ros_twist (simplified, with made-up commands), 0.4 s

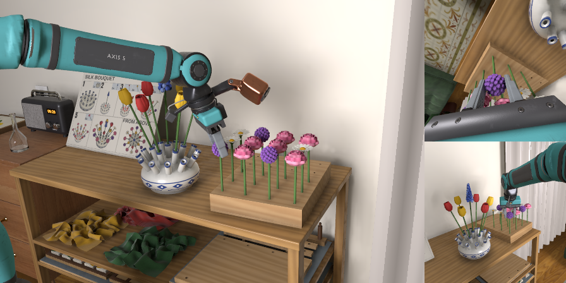R 447 401 172, 24 16 -96, -56 83 0, 40. Base. Camera 740 -611 570, -28 90 -34, 96 28 -6

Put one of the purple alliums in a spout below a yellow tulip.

twist: {linear: {x: -0.001, y: -0.001, z: 0.134}, angular: {x: 0.00, y: 0.00, z: 0.00}}
gripper: {position: 0.000}
cmd_vel: {linear: {x: 0.000, y: 0.000}, angular: {z: 0.000}}
